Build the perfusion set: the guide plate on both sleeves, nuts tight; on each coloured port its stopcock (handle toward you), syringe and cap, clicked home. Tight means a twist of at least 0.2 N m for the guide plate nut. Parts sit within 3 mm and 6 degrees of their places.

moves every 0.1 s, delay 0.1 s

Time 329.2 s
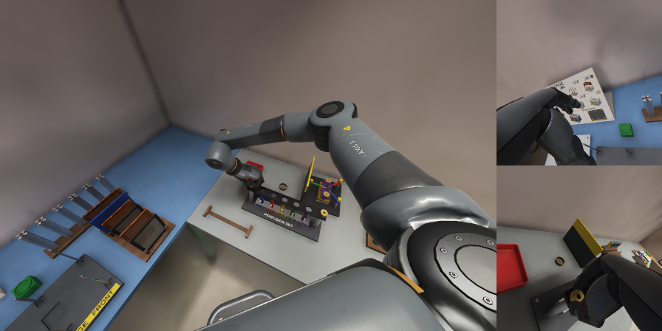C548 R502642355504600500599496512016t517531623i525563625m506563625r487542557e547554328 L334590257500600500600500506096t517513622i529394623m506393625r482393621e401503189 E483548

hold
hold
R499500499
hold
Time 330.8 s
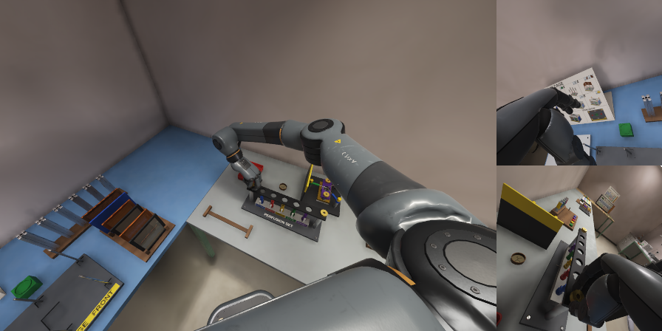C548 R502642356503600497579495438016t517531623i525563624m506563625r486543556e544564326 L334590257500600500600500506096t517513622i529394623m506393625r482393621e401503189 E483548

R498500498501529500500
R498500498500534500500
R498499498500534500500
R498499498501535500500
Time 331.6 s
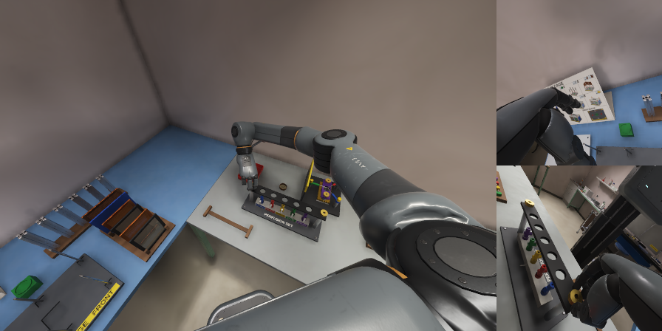C548 R502642355501600496512496401014t513530622i525563624m506559623r486543556e553570325 L334590257500600500600500506096t517513622i529394623m506393625r482393621e401503189 E483548

Rt509529489i499483494m500491496
R500500500500502500500
R500500499500514500500t510529488
R500500499501528500500
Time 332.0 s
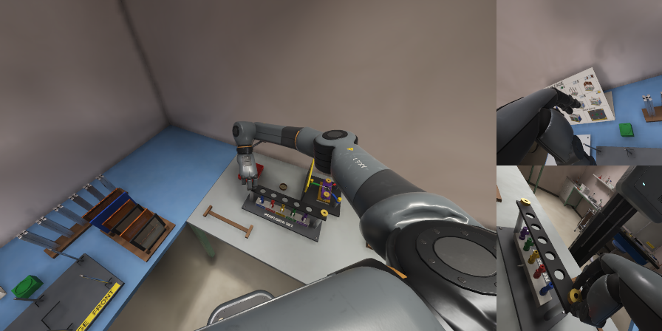C548 R502642355500600496504496400013t514531623i525564625m506556623r486543556e555570325 L334590257500600500600500506096t517513622i529394623m506393625r482393621e401503189 E483548

R502500499500534500500i498481493m500495497
R504500498500535499500m500499500
R504500497500536499500
R504500496500534500500
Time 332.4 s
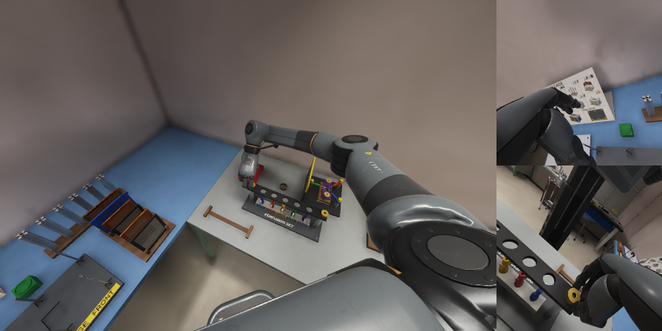C548 R502642356498600497454496411008t512533622i525563624m506553621r486543556e568572321 L334591256500600500600500506096t517513622i529394623m506393625r482393621e401503188 E483548

R505500495499521500500t513525490i499483493m500496497 L501499499
Rt509528489i499482494m500492496
hold
hold
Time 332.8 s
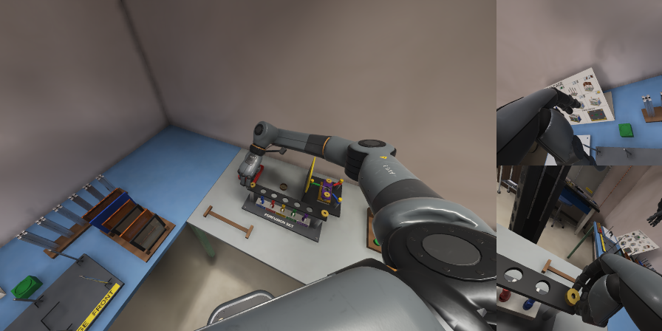C548 R502642355497600496439495421001t508537621i525561624m506549619r486543556e573573319 L334591257500600500600500506096t517513622i529394623m506393625r482393621e401503188 E483548

Rt512526490m500496499
R505500496500497499500t511517494i499490496m500502501r500499503 L502498497
R505499496500488499500t507500500i500502499m500514504r500497506
R505497497500478500500t505488502i501510500m500520504r500499506
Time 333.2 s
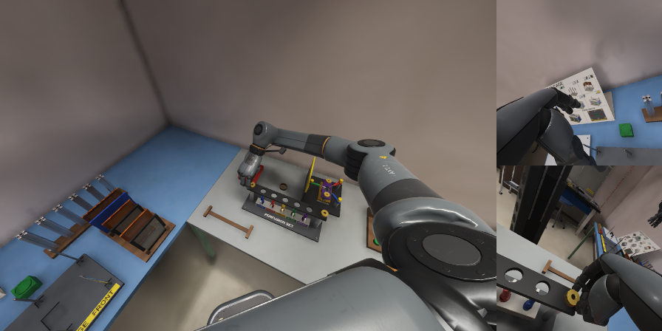C548 R502642355497600496445495417005t507535621i525562624m506553621r487541559e571573320 L334591256500600500600500506096t517513622i529394623m506393625r482393621e401503188 E483548

R505497497500466500500t506486502i501511500m500519503r500498507
R504498499500457500500t509488502r500500506
R500499500500454501500t510492501i500503500r500500504
R498500501500456500500t505498500 L499501500
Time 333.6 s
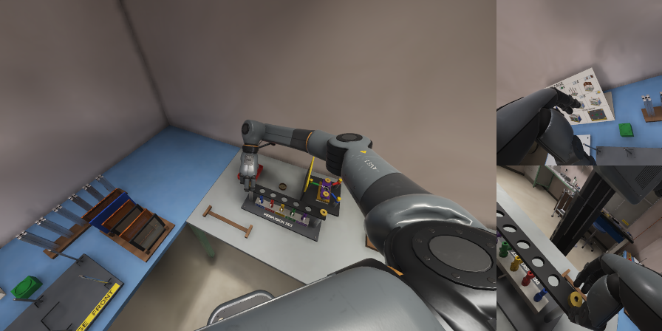C548 R502641355499600496498495400035t517520623i526572624m506572624r487540567e557571325 L334590257499600500600500506096t517513622i529394623m506393625r482393621e401503189 E483548

R498501501500471500500t500501500 L499501499
R499500501t498502500
hold
R502499500 L502498500
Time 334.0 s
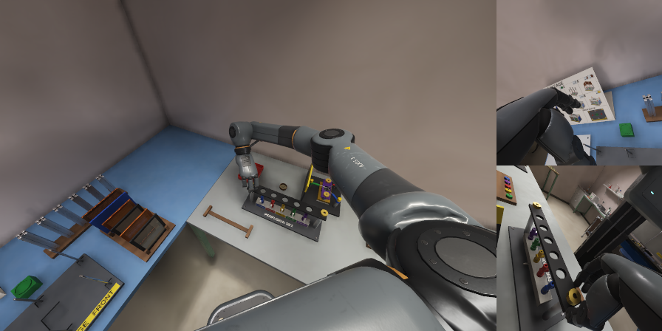C548 R502642355500600495523496403034t517521623i526572624m506572624r487541567e551569325 L334591256500600500600500506096t517513622i529394623m506393625r482393621e401503189 E483548

Rt500501500 L501499501
R501500501 L500500502
hold
Rt500502500i500498500m500498500
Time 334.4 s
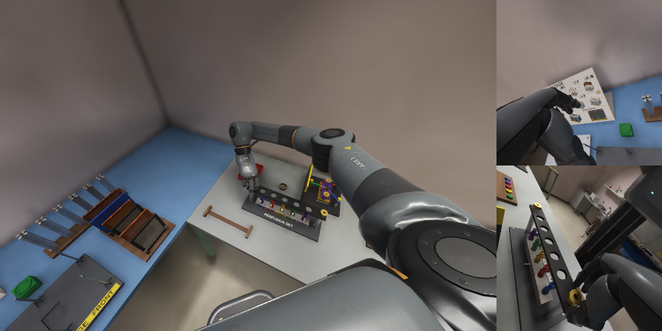C548 R503642355501600496523496403033t517522623i526572624m506572624r487541567e551569325 L334590257500600500600500506096t517513622i529394623m506393625r482393621e401503189 E483548

R501501500t500507500i499493500m500492500
R502502500t500502500i500497500m500498500
Rt500512498i500495499m500495499r500500498
Rt501515496i500494498m500495498r500500497
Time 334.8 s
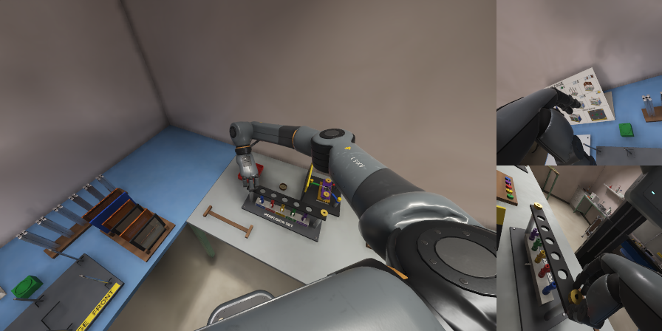C548 R503642356500600496523496403025t517526623i525567624m506567624r487541567e551569325 L334590257500600500600500506096t517513622i529394623m506393625r482393621e401503189 E483548

R500500500t501509498i500497499m500497499r500500497
Ri500498500r500500498
R500500499500502500500t501506499i500497500m500499500
R500500499500505500500t501507499i500495500m500498500r500500499
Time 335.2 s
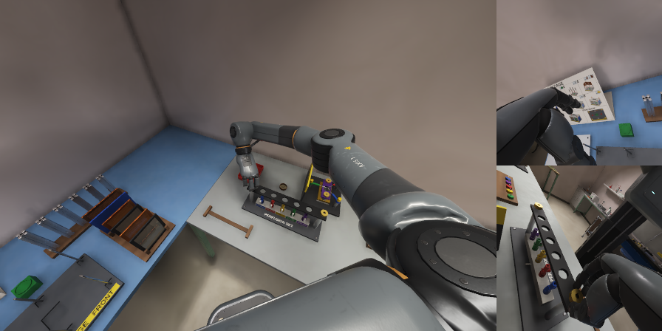C548 R503642356501600496522496403019t517529623i525566624m506565623r487541563e551569325 L334590257500600500600500506096t517513622i529394623m506393625r482393621e401503189 E483548

R501501499500514500500t501509498i500495499m500497500
R501502499500523499500t501511497i500494498m500496499
R500502499500527499500t502513497i499493498m500496499
R500502498500526500500t503514496m500495498r500500499
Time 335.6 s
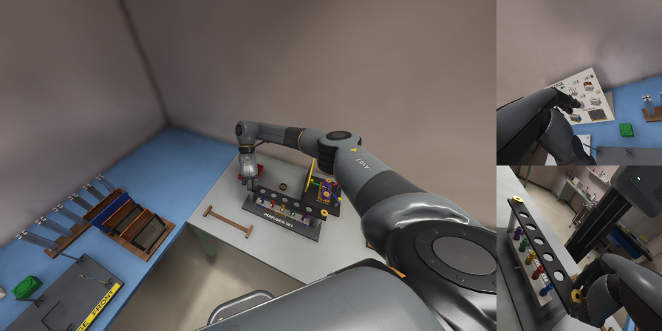C548 R503642356500600496493496400018t515530623i525565624m506563624r487541563e557571324 L334590257500600500600500506096t517513622i529394623m506393625r482393621e401503189 E483548

R500502498500516500500t505515496i499493498
R500502499t506516496i499492498m500495498
Rt507517495m500495498
Rt507518495i499491498m500494498
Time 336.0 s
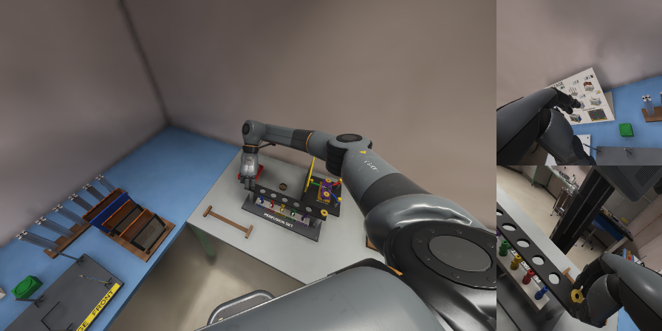C548 R503642356499600496479496402017t514530623i525565624m506562623r487541562e561572323 L334590257500600500600500506096t517513622i529394623m506393625r482393621e401503189 E483548

R501502498499502500500t506519494i499490497r500501499
R501502498500509500500t506520494i499489497
R501502498500516500500t506522493i499488496m500495498
R501502498500519500500
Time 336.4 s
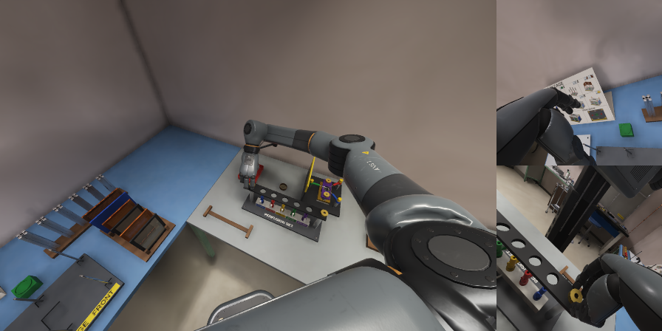C548 R503642356499600497467496406015t514530623i525565624m506560623r487542561e564572323 L334590257500600500600500506096t517513622i529394623m506393625r482393621e401503189 E483548

R501502497499519500500t508524492i499487496m500494498
R501502497499512500500
Rt511526491i499487496r500500499
Rt511527490m500494497
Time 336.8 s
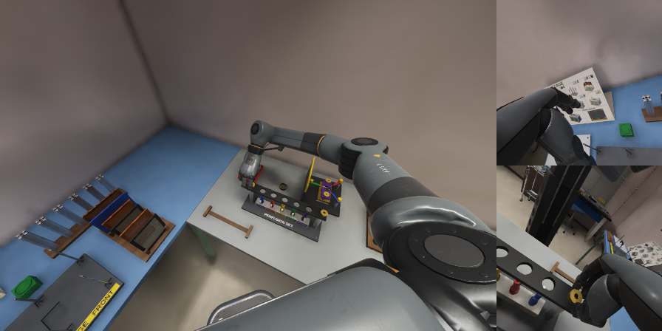C548 R503642356498600497451496413015t512530623i525564624m506560623r487542561e569573321 L334590257500600500600500506096t517513622i529394623m506393625r482393621e401503189 E483548

Rt512528489i499486495m500493497r500500499
Rt509522493i499489497m500495498r500500499
Rt503507498i500496499m500498499r500501500
R501502497500498500500t500499500i500501500m500501500r500500501
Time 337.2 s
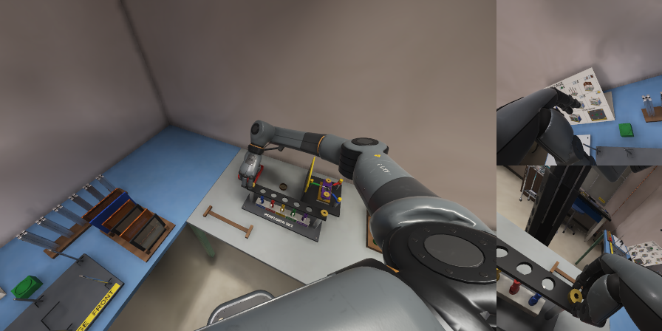C548 R503642356498600497451496413015t512530623i525564624m506560623r487542560e569573321 L334590257500600500600500506096t517513622i529394623m506393625r482393621e401503189 E483548

R501500498500489500500t500499500m500502500
R501498499500479500500t501499500i500502500m500502500
R500498500499470500500t501499500i500503500m500502500
R500499500499465500500t502495500i501506500m500506500r500500501
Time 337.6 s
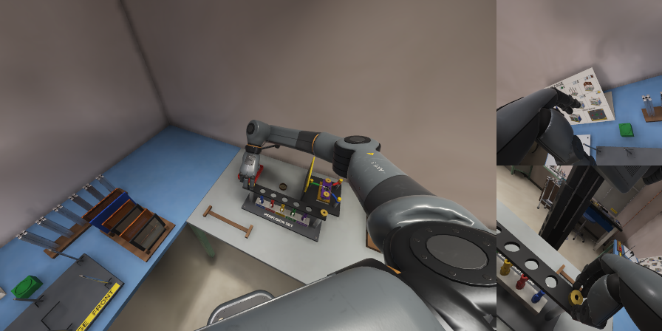C548 R503642355499600496478496403021t512527623i525566624m506563623r487542561e562572323 L334590257500600500600500506096t517513622i529394623m506393625r482393621e401503189 E483548

R500500501500464500500t503494500m500509501r500499503
R500501501500466500500t504495500m500508501r500499504
R500500500500479500500t503498500m500504501r500499504
R500500500500492500500
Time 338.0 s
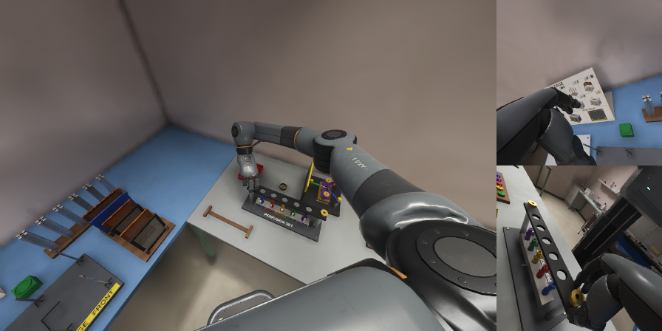C548 R503642356501600495523495403033t516521623i526571624m506571624r487540565e551569325 L334590257500600500600500506096t517513622i529394623m506393625r482393621e401503189 E483548

Rt501501500r500500502
hold
Rt500502500i500498500m500498500
Rt500507500i499493500m500492500
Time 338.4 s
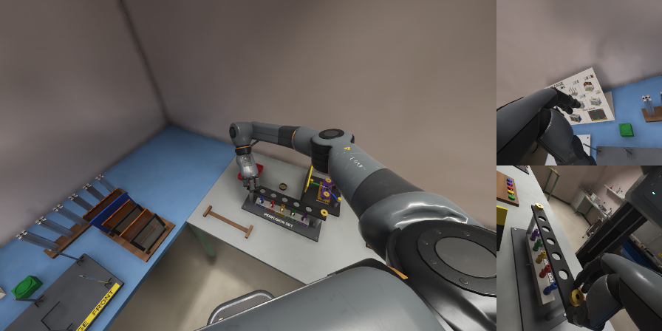C548 R503642356501600496524496403032t517522623i526571624m506571624r487540567e551569325 L334590257500600500600500506096t517513622i529394623m506393625r482393621e401503189 E483548

Rt500502500i500498500m500498500
R500500500500501500500t501511498i500495499m500495499r500500499
Rt503527491i499488496m500488495r500500497
Rt505541481i498480493m500481491
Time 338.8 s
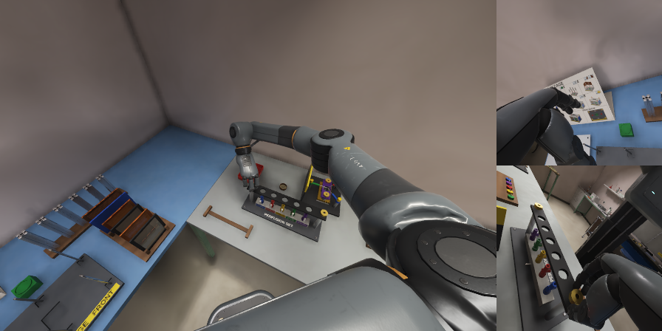C548 R503642356501600496523496403021t516527623i525566624m506564623r487540565e551569325 L334590257500600500600500506096t517513622i529394623m506393625r482393621e401503189 E483548

Rt506543478i498479492m500482491r500500497
R500500498500502500500t507544477i498477491m500482491r500500497
R501500498500506500500t507544477m500481491r500500497
R501500499499517500500r500500497
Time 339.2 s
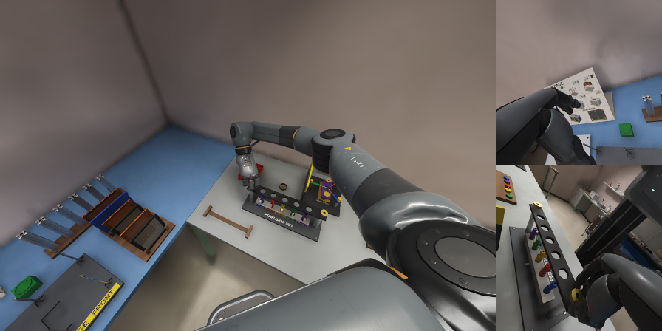C548 R503642356501600497519497402018t516528623i525565624m506561622r487540561e552569325 L334590257500600500600500506096t517513622i529394623m506393625r482393621e401503189 E483548

R501501499499528500500i498478492m500483492r500500497
R500502498499533500500t509541480i498480493m500485493
R500501498499532500500t511539482i499482494m500486494r500501498
R500501499499520499500t514536485i499484495m500489495r500501498
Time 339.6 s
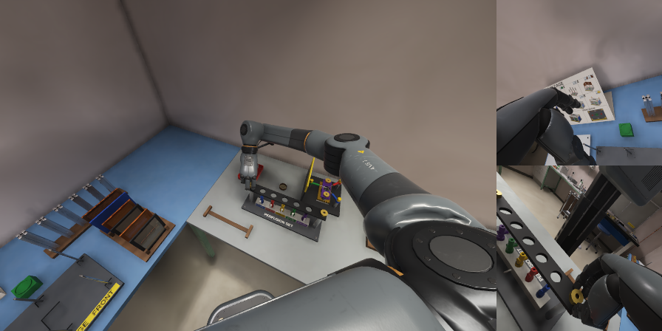C548 R502642356498600497476497403015t509529622i525564624m506557622r487541558e562572323 L334590257500600500600500506096t517513622i529394623m506393625r482393621e401503189 E483548

R502501499498507499500t510530488i499486495m500494497
R503501498t510525491i499488496m500496498r500501499
R504501497499500500500t508502501i500496500m500507504r500499507
Rt510502501i500495500m500508505
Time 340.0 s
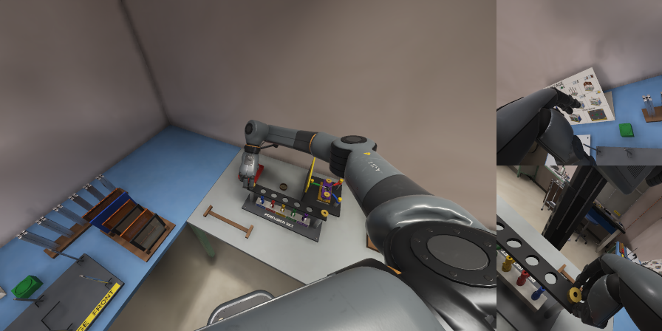C548 R502642356498600497469496405014t510530622i525565624m506556621r487542557e564572323 L334591257500600500600500506096t517513622i529394623m506393625r482393621e401503189 E483548

Rt510504501i499494500m500508505
R502501499499501500500t508507500m500503502r500500504
R501502499499509500500i499494499m500500501r500500503
R501502499500518499500t505509499m500499500
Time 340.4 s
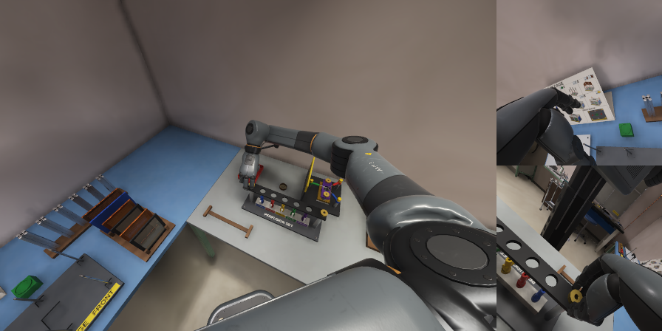C548 R503642356498600496467496406020t517527625i525564626m506563626r487540565e564572323 L334590257500600500600500506096t517513622i529394623m506393625r482393621e401503189 E483548

R502502498500522499500t504510498m500499499
R502502498500522500500t504512498i499494498m500499499
R501502499500514500500t503512497i499494498m500499499
R500502499t503513497
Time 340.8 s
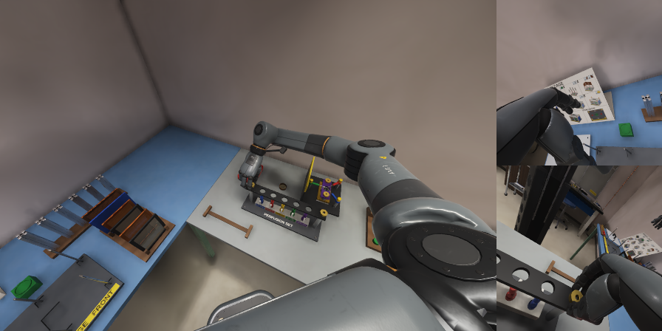C548 R503642356497600497439496421018t518528625i525563625m506563625r487540567e573573320 L334590257500600500600500506096t517513622i529394623m506393625r482393621e400503189 E483548

R499502499t503513497i499493498m500498499 L499501499
Rt503514497
Rt503515496
R500500500500500500500i499492497m500498499
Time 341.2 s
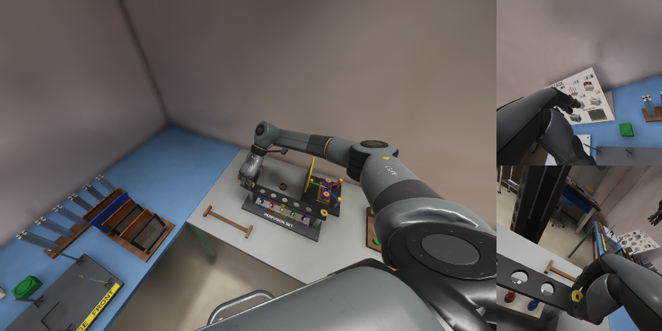C548 R503642356498600497439496421018t517528625i525563625m506563625r487540567e574573320 L334590256500600500600500506096t517513622i529394623m506393625r482393621e401503189 E483548

Rt503516495m500497499
Rt503516495
Rt503517495m500496499
Ri499491497
Rt503515495i499493497m500498498
Rt503509496i500499498m500505499
